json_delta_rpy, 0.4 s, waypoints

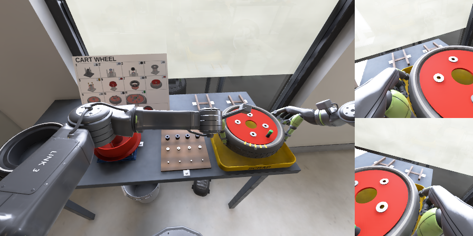R 471 -444 73, 2 46 -89, 100 -4 0, 75, tips 10 -13 122, 15 110 122, 7 44 74, -10 40 66, -21 39 59. L 477 -216 69, 1 -44 -90, -100 0 0, 75, tips 11 14 122, 15 -107 123, 6 -44 74, -10 -40 66, -21 -39 60. Base. Head -4 45. Camera 105 -10 523, 70 -5 -71, -7 -100 0

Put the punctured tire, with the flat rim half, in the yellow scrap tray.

{"right": {"position": {"x": -2.5, "y": 19.3, "z": -22.5}, "rotation": {"roll": 1.1, "pitch": 0.0, "yaw": 2.4}, "grip": 0.63, "thumb": {"thumb_x": 15.6, "thumb_y": 8.2, "thumb_z": 3.0}, "index": {"index_x": 11.1, "index_y": -19.7, "index_z": 5.9}, "middle": {"middle_x": -0.3, "middle_y": 0.2, "middle_z": -0.7}, "ring": {"ring_x": -0.1, "ring_y": 0.0, "ring_z": -0.1}, "little": {"little_x": 0.3, "little_y": 0.1, "little_z": -0.1}}, "left": {"position": {"x": -4.2, "y": -10.9, "z": -18.8}, "rotation": {"roll": -1.1, "pitch": 0.0, "yaw": -0.2}, "grip": 0.62, "thumb": {"thumb_x": 28.3, "thumb_y": -23.2, "thumb_z": 4.0}, "index": {"index_x": 7.5, "index_y": 16.0, "index_z": 4.8}, "middle": {"middle_x": 0.0, "middle_y": 0.3, "middle_z": 0.2}, "ring": {"ring_x": -0.1, "ring_y": -0.1, "ring_z": 0.2}, "little": {"little_x": 0.2, "little_y": 0.0, "little_z": -0.2}}}
